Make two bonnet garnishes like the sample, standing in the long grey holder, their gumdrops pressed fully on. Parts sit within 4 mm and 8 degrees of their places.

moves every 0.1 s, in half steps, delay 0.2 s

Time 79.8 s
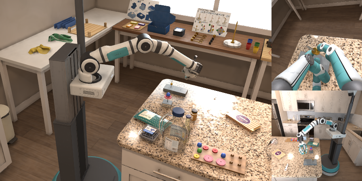C531 R608748736496555584528581448039t500528599i515495649m518524647r486520647l486494649e520664669

R489564502501506515500
R492546500501502506500
R496522499
hold
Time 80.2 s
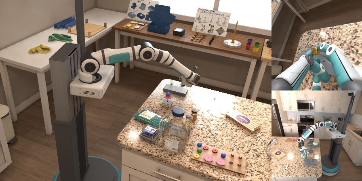C531 R606766738492552585509585448039t500528599i515495649m518524647r486520647l486495649e524678671

hold
hold
R489502494502500498500
R482506490506500499500
R480510490506500501500
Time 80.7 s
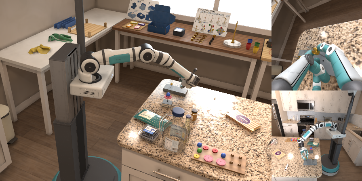C531 R606767738492552585508585449039t500528599i515495649m518524647r486520647l486495649e524681671

R481510492506500501500
R487510493
R493510496
R495506497
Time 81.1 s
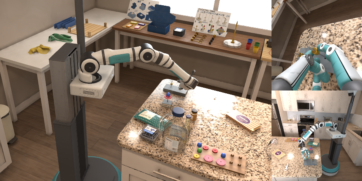C531 R602770737492548587508587452039t500528599i515495649m518524647r486520647l486495649e524680670

hold
hold
R498496500
hold
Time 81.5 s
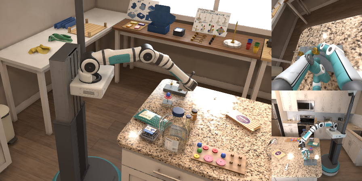C531 R601772736492548587508588453039t500528599i515495649m518524647r486520647l486495649e524681669

R498500500
R498504500
R496506499
R496508499
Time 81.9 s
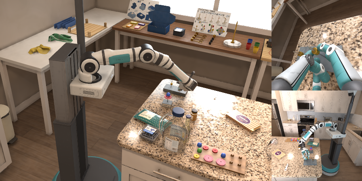C531 R601772737492548587508588452039t500528599i515495649m518524647r486520647l486495649e525681669

R496512497
R498514498
R498516498
R496516499
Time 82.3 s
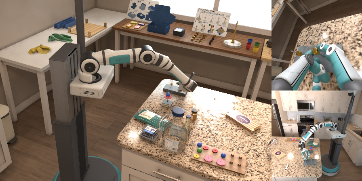C531 R601774737492548587508588452039t500528599i515495649m518524647r486520647l486495649e525683670

R496508499
hold
hold
Rt500500501i502499500l498499500
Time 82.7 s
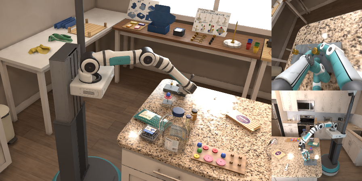C531 R601778737492548587508588453039t500528599i515495649m518524647r486520647l486495649e525686670

hold
Ri502499500l498499500
Ri502499500l498499500
Ri502499500l498499500
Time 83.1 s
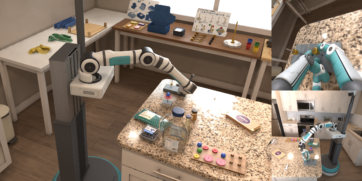C531 R601778737492548587508588452039t500528600i516494649m518524647r486520647l485494649e525686670

Ri502499500l498499500
Ri503500500l497500500
hold
Ri503500500l497500500
hold
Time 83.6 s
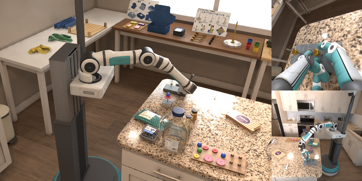C531 R601778737492548587508588452039t500528600i519493649m518524647r486520647l482493649e525686670

Ri502499500l498500500
Rt500500501i502499500l498500500
R499496496t500500502i502499500l498500500
R498486487i502499500l498499500
R500472478t500500499i502499500l498499500
R500458469496498501500i502499500l498499500
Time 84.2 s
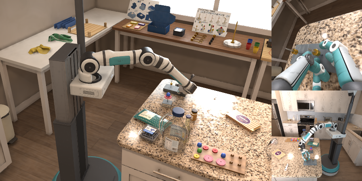C531 R601778736492548587508588452039t500528602i522493649m518524647r486520647l478493649e525686670

R497450467487498502500i502499500l498499500
R494442478473498501500i502499500l498499500
R493438493461496500500t500500501i502500500l498499500
R496438499458498498500t500500502i502500500l498499500
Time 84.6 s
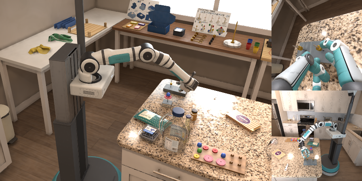C531 R602769730491554584508584447039t500528600i525492649m518524647r486520647l476492649e524678667

R500442498460500494500i502500500l498500500
R501454496469502494500t500500499i502499500l498500500
R501468496479502494500i502499500l498500500
R498482498i502499500l498499500
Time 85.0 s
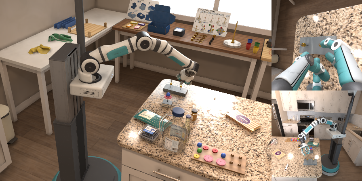C531 R602757729493576565510565425039t500528602i527491649m518524647r486520647l474491649e519662671

R498490498496500499500i502499500l498499500
Rt500500501i502499500l498499500
Rt500500502i502499500l498499500
Rt500500503i503499500m500501500l497499500
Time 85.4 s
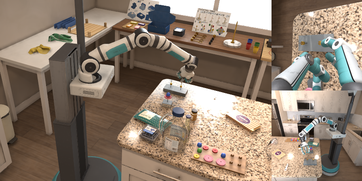C531 R602755729495581559511559420039t500528600i529490649m518524647r486520647l472491649e516657673

Rt500490518i513496503m505507503r495507503l487496503
Rt500458543i532490503m516523505r482524506l464489503
Rt500417548i566479490m526537503r472538505l440481494
Rt500401530i568478481m527538498r469543498l435479483
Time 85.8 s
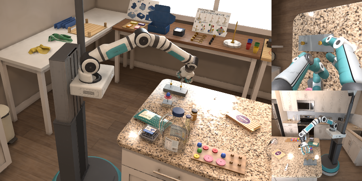C531 R602755729495581559511559420041t500524611i536488651m520527648r484523648l465488651e516657673

Ri552483478m521529495r475534494
Rt500458495m513517495
Rt500479494i510497491l488496491
Ri506498494r498503498l490497492
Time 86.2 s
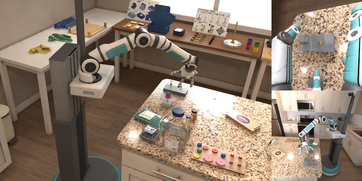C531 R602755729495581559511559420145t500425651i606465635m549567649r451567649l399467639e516657673

Rt500497498i505498495m500500499r500500499
R501494496499494494500t500511499m497497499r503497499l495498496
R505486495498486487500t500514500i504499496m495494500r504494500
R510476492496478479500t500512500m494492500r506492500
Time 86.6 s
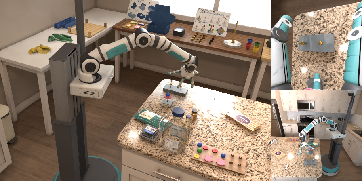C531 R602755729495581559511559420158t500412647i609464633m552572647r448572647l388464630e516657673

R514470491493468472500t500507500m494492500r506492500
R517464487493462466500t500504500m494491500r506491500
R519462486491458464500t500504500m494491500r506491500
R521460486489456463500t500504500m494491500r506491500
